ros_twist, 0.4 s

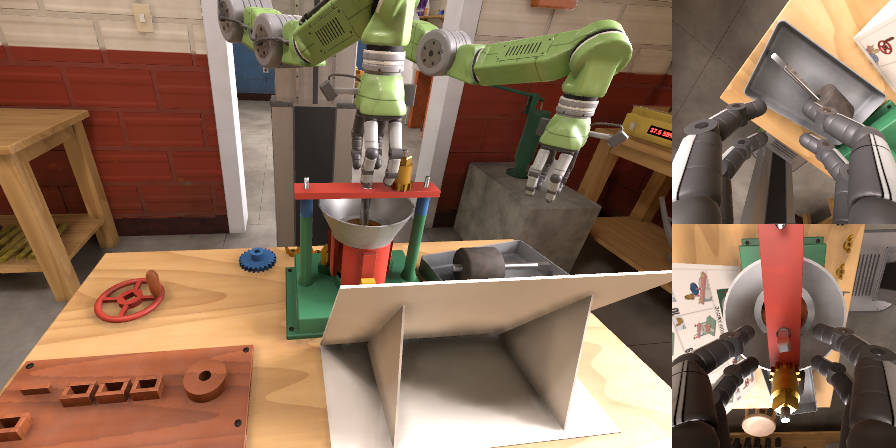R 525 51 285, 0 0 -100, -100 -1 0, 55, tips 19 -35 146, 18 35 147, -18 36 147, -18 -36 147. L 473 431 220, 0 0 -100, 65 -76 0, 33, tips 19 25 147, 18 -25 147, -18 -24 147, -18 25 146. Base. Camera 1051 -90 490, -85 14 -50, 13 99 5

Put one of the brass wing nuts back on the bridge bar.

right_twist: {linear: {x: -0.016, y: -0.015, z: 0.049}, angular: {x: 0.00, y: 0.00, z: 0.00}}
right_gripper: {position: 0.032}
right_thumb: {thumb_x: 0.000, thumb_y: 0.032, thumb_z: 0.000}
right_index: {index_x: 0.000, index_y: -0.033, index_z: 0.000}
right_middle: {middle_x: 0.000, middle_y: -0.033, middle_z: 0.000}
right_ring: {ring_x: 0.000, ring_y: 0.033, ring_z: 0.000}
left_twist: {linear: {x: 0.000, y: 0.000, z: 0.000}, angular: {x: 0.00, y: 0.00, z: 0.00}}
left_gripper: {position: 0.034}
left_thumb: {thumb_x: 0.000, thumb_y: 0.000, thumb_z: 0.000}
left_index: {index_x: 0.000, index_y: 0.000, index_z: 0.000}
left_middle: {middle_x: 0.000, middle_y: 0.000, middle_z: 0.000}
left_ring: {ring_x: 0.000, ring_y: 0.000, ring_z: 0.000}
cmd_vel: {linear: {x: 0.000, y: 0.000}, angular: {z: 0.000}}
